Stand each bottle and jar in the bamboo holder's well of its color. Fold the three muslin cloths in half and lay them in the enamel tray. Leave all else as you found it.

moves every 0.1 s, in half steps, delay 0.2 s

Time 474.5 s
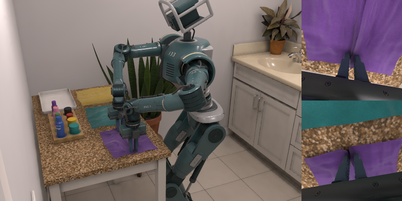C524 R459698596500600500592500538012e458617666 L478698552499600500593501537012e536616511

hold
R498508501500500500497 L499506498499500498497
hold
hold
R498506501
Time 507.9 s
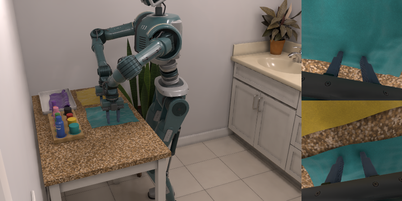C524 R433697665500600500595500530040e418608731 L449697620500600500595500531040e476603561

R500506500 L500506500
R500506500
R499506498
R500506500
hold
hold
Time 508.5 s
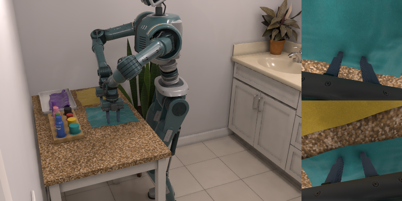C524 R433698665500600500595500530039e418609730 L449698620500600500595500531040e476604561

R500506500500500500495 L500504500498498501494
hold
hold
R500504500 L497506499501500502500
R500504500500500500495 L497504499501500502496
hold
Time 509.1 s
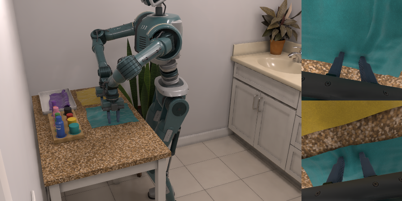C524 R433698665500600500595500530035e418609730 L449698620500600499595500531035e476604562

R498506501
hold
R498506501500500500495 L497506497498500501494
hold
hold
L497504497
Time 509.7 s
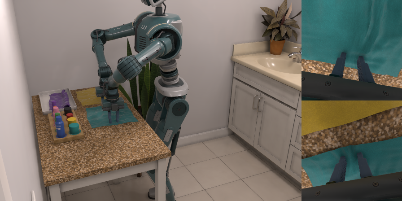C524 R433698665500600500595500531026e418609730 L449698620500600500595500531026e476604561

R498504501500500500495 L497504497501500502495
hold
R498506501
L497506497
R498506501500500500494 L497506497498498501495
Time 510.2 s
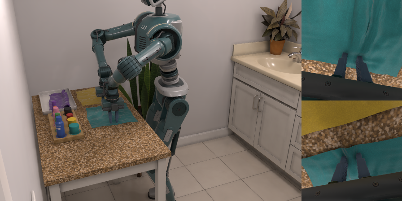C524 R433698665500600500595500531022e418609730 L449698620500600500595500531021e476604561

hold
hold
L497504497
R498504501500500500495 L497504497500500500495
hold
R498506501 L497506499
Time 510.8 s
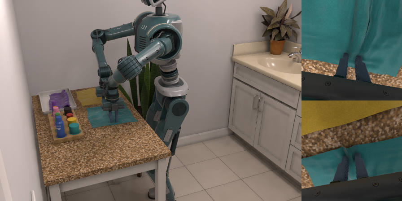C524 R433698665500600500595500531016e418609730 L449698620500600500595500531017e476604561

L497506499499500503500
R498506501500500500496 L497506499499500503495
hold
hold
L497504499500500500503
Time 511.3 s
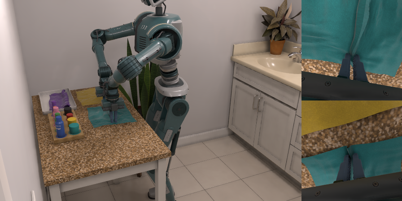C524 R433698665500600500595500531006e418609730 L449698620499600500595501531005e476604561

R498506501500500500497 L497504499500500500497
L499504498500500500497
R498504501 L499506498
hold
R498506501500500500497
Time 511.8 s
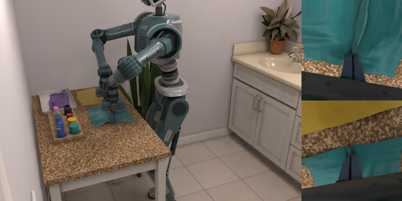C524 R433698665500600500595500531002e418609730 L449698620500600500595500531002e476604561

L499506498500500500497
hold
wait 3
R498502501 L499502498
R498500501 L499500498
R498492501 L499492498
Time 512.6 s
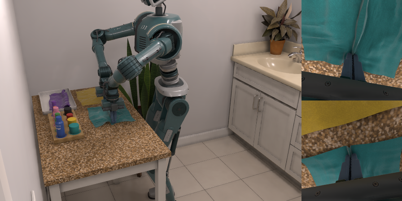C524 R433698665500600500595500531002e418609730 L449698620499600500595501531002e476604561

R498486501 L499486498
R500478500 L500480500
R500476500 L500476500
R500472500 L500470500
R500468500 L500468500
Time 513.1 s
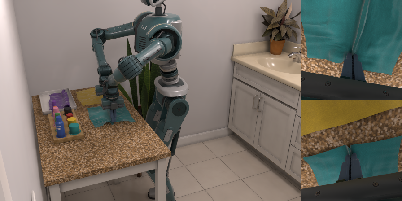C524 R433695665500600500595500531002e417608731 L449695620499600500595501531002e477603561

R500464500 L501466502
R500462500 L499464503
R500460500 L498460501
R500460500 L500460500499498498500
R500460500 L501460502
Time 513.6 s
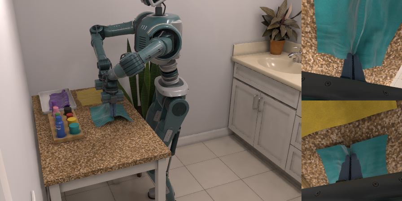C524 R433687665500600500595500531002e417602732 L449686620499600500595501531002e479599559

R500460500 L498460501e503476497
R500458500 L500458500
R502458499 L500458500
R500460500 L501462502
R500462500 L499462503
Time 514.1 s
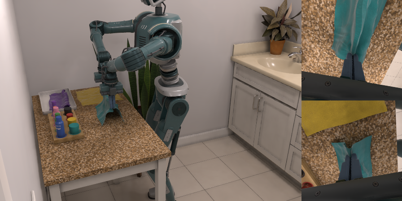C524 R433676665500600500595500531002e416596734 L449675620500600499595500532002e481593558

R500464500 L499464503
R500466500502502499500 L500466500
R500470500 L500472500
R499474498 L500474500
R500478500 L500478500
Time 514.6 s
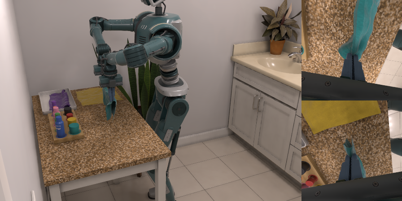C524 R433666665500600500595500531002e416591735 L448666620500600499595500532002e484589557

R502482499 L500482500
R500488500 L498488501
R500492500 L498492501
hold
hold
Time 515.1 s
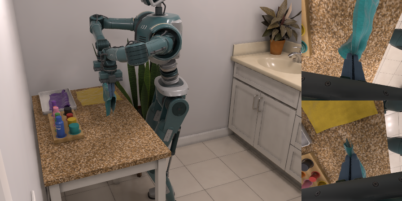C524 R433660665500600500595500530002e416588736 L449660620500600499595500532002e485587557

hold
hold
hold
hold
hold
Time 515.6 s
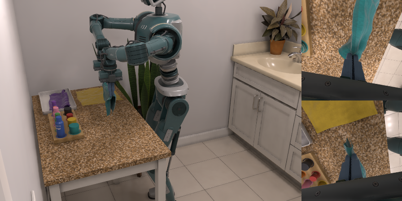C524 R433659665500600500595500530002e416587736 L448659620500600499595500532002e485587557

hold
hold
hold
hold
hold
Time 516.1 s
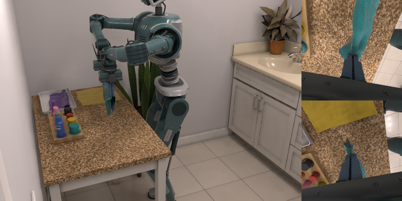C524 R433659665500600500595500530002e416587736 L448659620500600499595500532002e485587557

hold
hold
hold
hold
hold
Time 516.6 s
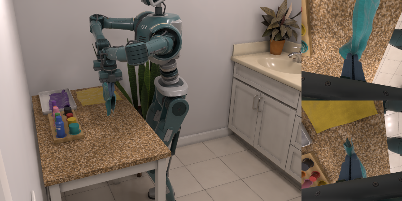C524 R433659665500600500595500530002e416587736 L448659620500600499595500532002e485587557

Re502482495
Re508448486
Re514426480
Re519422476
Re524424472
Re529426468
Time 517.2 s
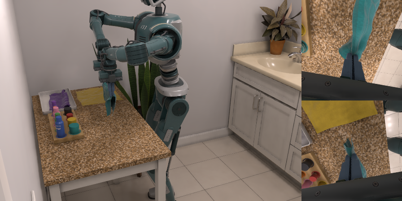C524 R433659665500600500595500530002e418578733 L448659620500600499595500532002e485587557

Re532432466
R500500500e536436465
R498500501e532452471
Re516476485
hold
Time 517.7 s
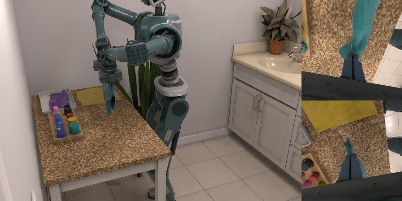C524 R433659664500600500595500530002e425560725 L448659620500600499595500532002e485587557

hold
hold
R499500503 L499500503502502499500
R497500503500498500500 L496498506
R493500509 L491498510
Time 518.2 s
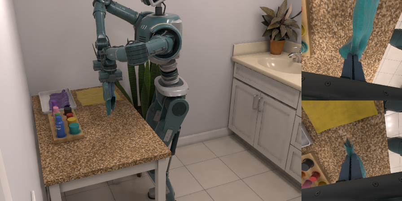C524 R433659664500600500595500531002e427557723 L448659620500600499595500532002e485587557

R488500513 L488498513
R484498519 L484500519503500501500e477492513
R480498520 L481498522
R475498524503500501500 L475498524
R471498530 L473496530503498501500
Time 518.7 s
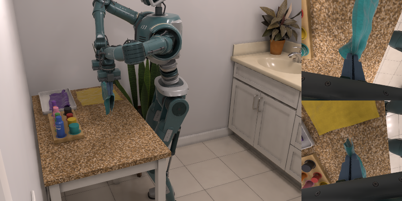C524 R431659667500600500595500531002e427557726 L446659623500600500595500531002e481586559

R468498534503500503500 L470498533505498502500
R466496534505498502500 L467496536505498502500
R462496536506498504500 L464496539506498504500
R457496540507498506500e495502532 L462496540507498506500
R454496543507498508500e493508537 L459496543507498508500
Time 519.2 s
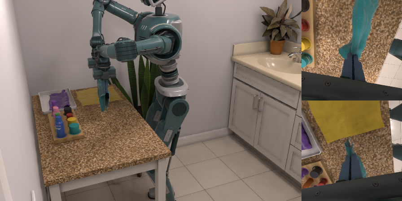C524 R423659675499600503595500532002e426557733 L438658631499600503595500532002e472586564

R452496544508498510500e490516540 L455496545508498510500
R450498544507498512500e489522545 L453498545507498512500
R449496545508498514500e490524548 L451496546506498515500
R445496546506498517500e493522545 L450496549506498517500
R442496545505498519500e495520544 L447496548507498519500
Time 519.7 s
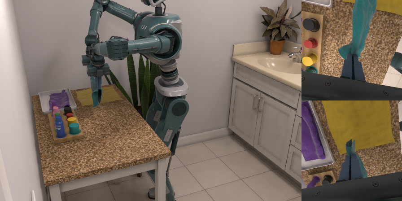C524 R411658686491599509594506534002e423560743 L427657643491599509594505534002e463586571

R440496546505498519500e498518541 L446496548506498521500
R438496545503498520500e499522543 L443496547504500522500
R437496543501498521500e500524545 L440496546501500521500
R434496540500500522500e501530547 L437494543499498520500
R432496536497500520500e503526542 L436496539497498520500
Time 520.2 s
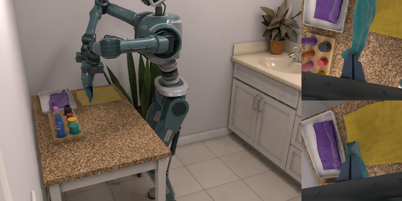C524 R395657699475596513591519536002e422566755 L413656656475596514592519535002e454587580

R432498534496500518500e505518537 L432496534494500519500
R429498527494498517500e504524535 L429498527494500517500
R427500521494498517500e501534532 L429498522494500517500
R427500515494500517500e499524515 L428500514494500517500
R426498509493500515500 L428500508495500515500
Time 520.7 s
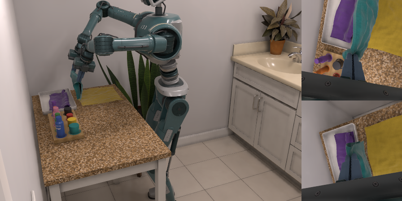C524 R377656708458590511586536536002e423573766 L396656666459590511587535535002e446587592

R430500501494500513500 L429502499496500512500
R430502496496500512500 L430500496496500512500
R433504491495500510500 L434502490495500510500e490504525
R437504487496500508500 L437506487496500508500
R441504484498500507500 L441508486498500507500
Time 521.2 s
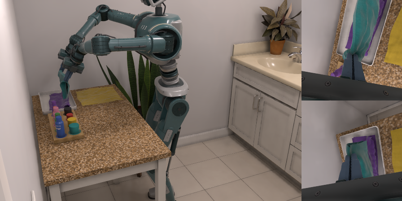C524 R358656710447585506581548533002e422578766 L377656668448585507581547533002e442590601

R444508483498500505500 L446510482498500505500
R448510481 L451508482
R453510483499500503500 L453510483
R458508484 L458510484
R462510484 L462510484
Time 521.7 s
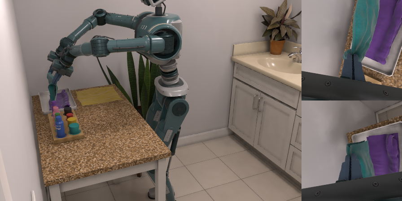C524 R342658706444582505579552532002e418584757 L361658664444582505579552532002e440593606

R467510485 L469510486
R472510487 L472510489
R477506489 L477508489
R482506492 L482506492
R488504496 L488504496
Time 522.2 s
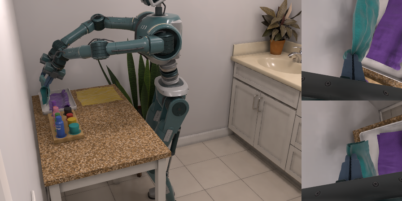C524 R332661703443582504579553532002e416590748 L351661660443582505579552532002e439598611

R492502496 L492504496
R496500500
hold
hold
hold
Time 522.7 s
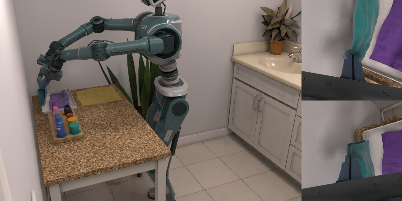C524 R329662701443582504579553532002e416592744 L348662659443582505579553532002e439599613

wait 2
R500502500
R503502501 L503502501
R505506502 L505506502
R505506502 L505508502e500494500
R508510504 L508510504
R510512505 L510510505
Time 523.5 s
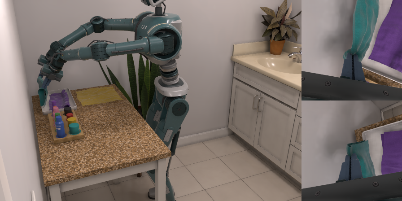C524 R330663702443582504578553532002e416592745 L349663659443582505579552532002e439599613

R513514506 L513514506
R515516505 L513516506
R515518505 L513516506
R515520507 L515518507
R517522506 L517520506
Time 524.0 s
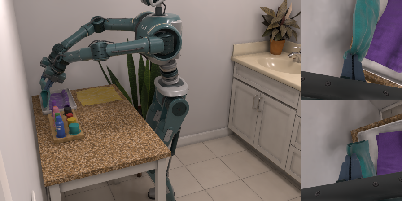C524 R333666703443582504578553532002e416592747 L352666661443582505579553532002e439599612

R518522508 L518522508
R520522507e501496508 L518522508
R520522507 L519522510
R520522507 L520522507
R521524509 L521524509
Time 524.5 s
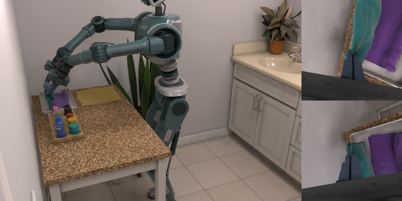C524 R338672705443582504578553532002e416593750 L357671663443582505579552532002e439601611

R520524507 L520524507
R520524507 L520524507
R521524509e502516516 L520524507e503506497
R520524507e503526520 L518522508
R518524508 L518522508
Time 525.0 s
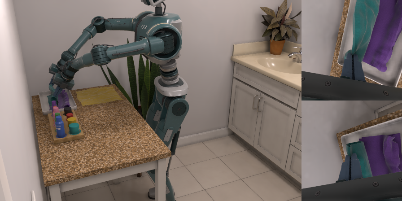C524 R343678707443582504578553532002e417594753 L362678665443582505579552532002e440604610

R517522506 L517522506
R515520507 L517520506
R515520507 L515520507
R514518508 L514520508
R513518506 L513518506
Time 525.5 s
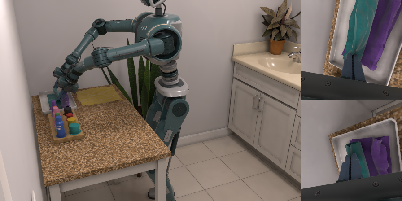C524 R348684709443582504578553532002e417598757 L367684667443582505579552532002e440607610

R512516504 L512516504
R511514502 L510514503
R510512503 L508512504
R506510504 L508508504
R503506503 L505506502
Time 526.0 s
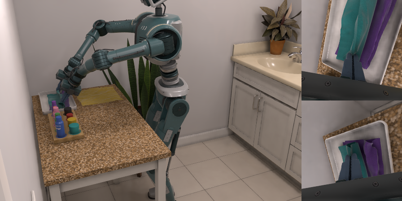C524 R351688710443582504578553532002e418600759 L370688668444582505579552532002e441609610

R503504501 L503504501
hold
hold
hold
R503500501 L503500501
R505500502 L505500502
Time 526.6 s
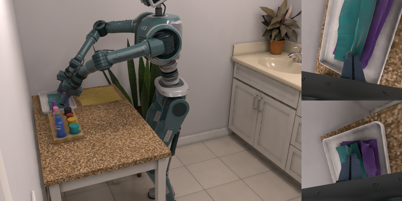C524 R352690710443582504578553532002e418601759 L371689669443582505579552532002e441610610

R510500505 L510500505499500503500
R513500506 L515500505
R515500507 L517502506
R517500506 L517502506
R517500506 L515500507e499492503
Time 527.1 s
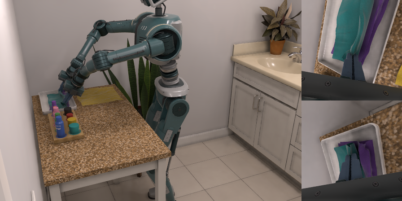C524 R354690712443582504578553532002e418601761 L373689670443582505578553532002e441610610

R515500507 L513500506e499492503
R511502507 L511500507
R508502504 L510502503
hold
hold
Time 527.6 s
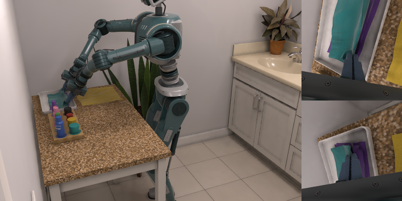C524 R358690713443582504578553532002e419600763 L377689671443582505579553532002e441610610

R500500500
hold
R500500500500500500520 L500500500500500500520
hold
hold
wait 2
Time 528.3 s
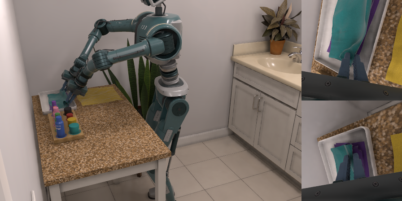C524 R359690713443582504578553532014e419600764 L377689671443582505579553532014e441610609

hold
R502498499 L501498502
R503496501 L503496501
R505492502 L505492502
R510488503 L510488503
R514484503 L512484504
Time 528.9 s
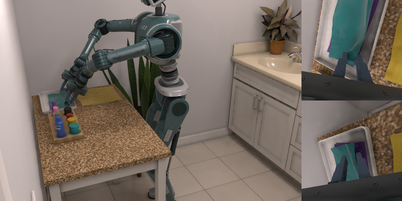C524 R359689713443582504578553532022e419600764 L378689671443582505579553532022e441609609

R514482503 L514480503
R517480504 L517476504
R519476506 L519476506
R524472506 L522474507
R524470506501500497500 L522470507501500497500
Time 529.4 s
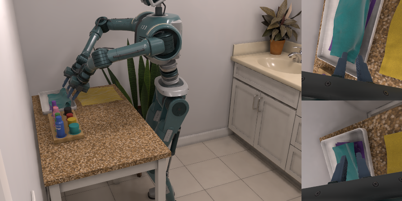C524 R363684714443582504578553532022e420597767 L382684672443582505579553532022e441607607

R524468508500498496500 L524468508502498495500
R527468509501498491503 L527468509501498491504
R532470511501498487500 L532468511502498489500
R537474512503498484505 L537472512503498484506
R540480515504498482500 L540480515502498482500e498478501
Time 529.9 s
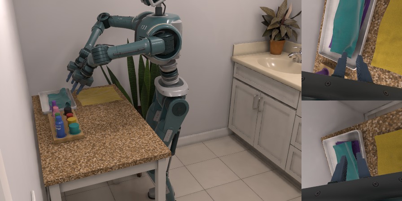C524 R369676716446584504580550533025e423591773 L388676674446584505581549533026e441602605

R543486518503498480503 L543486518503498480500e496484508
R546492519504498477500 L546492519503498475500e498488505
R546496521503498475503e509484514 L546496521503498475505
R545500522503498473500e509488512 L545502522503498475500
R545506522503498473503e509492512 L545506522503498473503
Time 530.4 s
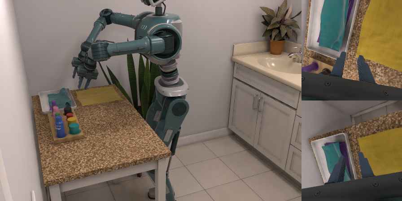C524 R380672720460592505586535536031e426586779 L398671678461592506587535536028e441598605

R542512521503498475500 L544512520503500473500
R541514519502500478500 L541514519504500477500
R539518518503500480500 L539518518503498480500
R536522516504500482503 L536522516502498482503
R532524516503500484500e504520509 L532524516501500487500
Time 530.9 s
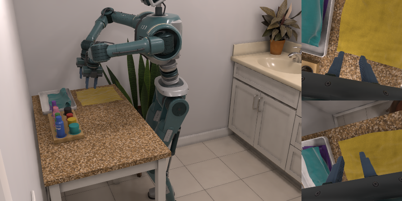C524 R392674726484598508592512538037e428584782 L411674684484598509592512537036e440600608

R529524515502500489500e509528518 L529524515502500489500
R526524514501500491500 L526524512501500491500
R521522511 L523522511500500494500
R518520508499500498500 L519522510
R515520507499500498500 L515520507
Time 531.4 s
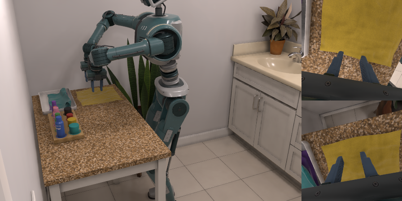C524 R400680730495599509592501538040e430589785 L419680687495599510593501538039e440605611

R514518508 L513516506
R510514505 L510512505
R508508504 L508510504
R503506501
L501502502
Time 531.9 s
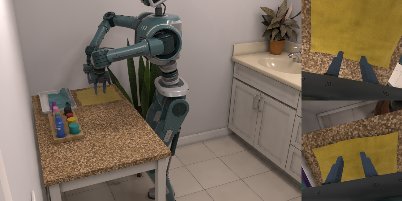C524 R404685732496600509592500538040e431592786 L423684689496599510593500538039e440608613

R500500500
hold
hold
hold
Re494482489
Re488462479
